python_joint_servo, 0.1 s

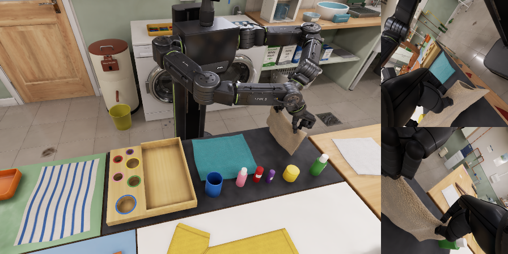R joints 84 -6 -87 60 84 -51 -21, 554 202 124, 21 -2 -98, 13 99 0, 2, tips 13 22 104, 15 35 102, 5 38 53, -8 36 47, -18 35 43. L joints 103 72 -111 121 115 -50 -64, 420 202 125, 21 -2 -98, 12 99 0, 0, tips 13 -25 104, 15 -38 104, 5 -38 52, -9 -36 47, -18 -35 43. Torso joints 670. Base. Camera 941 -455 715, -67 29 -69, 39 92 2
right.servo_j([1.472, -0.109, -1.516, 1.053, 1.459, -0.898, -0.361])
right.gripper.move(0.002)
right.move_thumb(0.013, 0.022, 0.104)
right.move_index(0.015, 0.035, 0.102)
right.move_middle(0.005, 0.038, 0.053)
right.move_ring(-0.008, 0.036, 0.047)
right.move_little(-0.018, 0.035, 0.043)
left.servo_j([1.806, 1.258, -1.936, 2.111, 2.013, -0.872, -1.122])
left.gripper.move(0.000)
left.move_thumb(0.013, -0.025, 0.104)
left.move_index(0.015, -0.038, 0.104)
left.move_middle(0.005, -0.038, 0.052)
left.move_ring(-0.009, -0.036, 0.047)
left.move_little(-0.018, -0.035, 0.043)
torso.move(0.670)
base.move(0.000, 0.000, 0.000)

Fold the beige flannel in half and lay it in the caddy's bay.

right.servo_j([1.498, -0.078, -1.525, 1.216, 1.410, -0.919, -0.233])
right.gripper.move(0.000)
right.move_thumb(0.019, 0.066, 0.080)
right.move_index(0.023, 0.003, 0.074)
right.move_ring(-0.008, 0.035, 0.047)
left.servo_j([1.842, 1.368, -1.924, 2.250, 1.960, -0.905, -1.017])
left.move_thumb(0.019, -0.067, 0.080)
left.move_index(0.024, -0.003, 0.074)
left.move_middle(0.005, -0.037, 0.053)
left.move_little(-0.018, -0.034, 0.043)
